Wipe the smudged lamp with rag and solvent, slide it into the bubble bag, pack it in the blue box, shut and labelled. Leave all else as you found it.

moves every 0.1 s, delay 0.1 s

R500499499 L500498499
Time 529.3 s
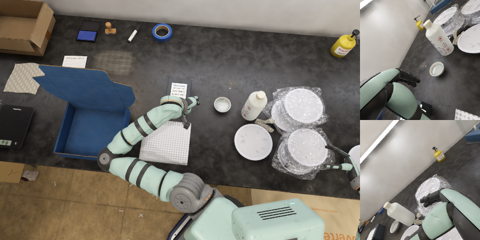C568 R638734306411514543545532583081t513490603i518589604m503590605e656760205 L508747358500600500434500425081t513510603i518411604m503411605e435724300

B499501504
B495503513
B490506526
B486509539
B482511550
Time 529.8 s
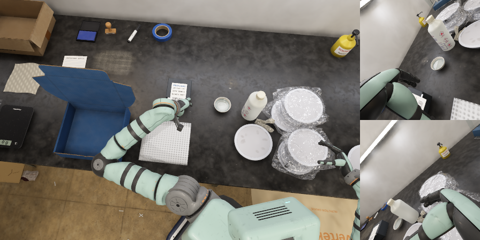C568 R630734311409514538540533586081t513490603i518589604m503590605e654760209 L498747355499600500438499421081t513510603i518411604m503411605e429724295

B479513559
B476515566
B474515570
R500498498 B473515573
B473516573
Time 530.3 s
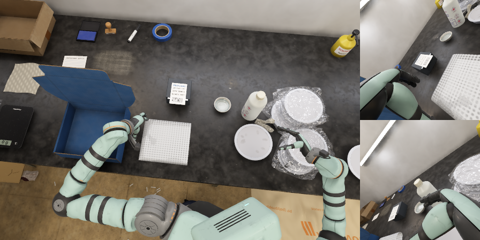C568 R590734325402514514518532593081t513490603i518589604m503590605e641760231 L451747335500600499459500409081t513510603i518411604m503411605e402724262

B474516570
B476514566
B479512558
L503498499 B483511548
B487509538
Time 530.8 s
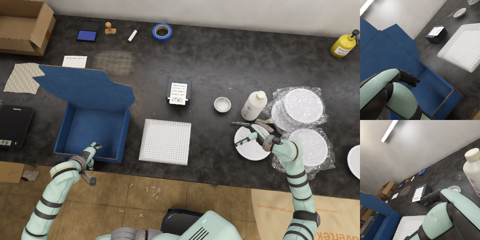C568 R549734328402514489495532594081t513490603i518589604m503590605e620760251 L412747303500600500483500401081t513510603i518411604m503411605e381724219

B491506526
B495503512
hold
hold
hold
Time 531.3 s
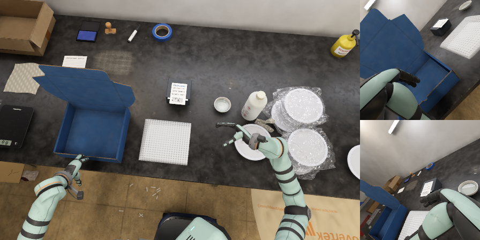C568 R538734327402514483488532594081t513490603i518589604m503590605e612760256 L403747294500600500490500401081t513510603i518411604m503411605e377724204

hold
hold
hold
R501498498499500501500
R500496497498499504500
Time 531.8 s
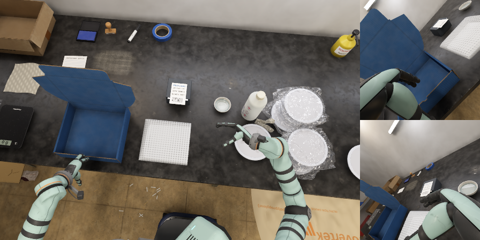C568 R538734327402514483489533594081t513490603i518589604m503590605e612760256 L403747294500600500490500401081t513510603i518411604m503411605e377724204

R499493495496498507500e502499499
R498490493493498509500e505496499
R498487491490497512500e505497499
R499483489488496515500e505498498
R500481489485496518500e505497497
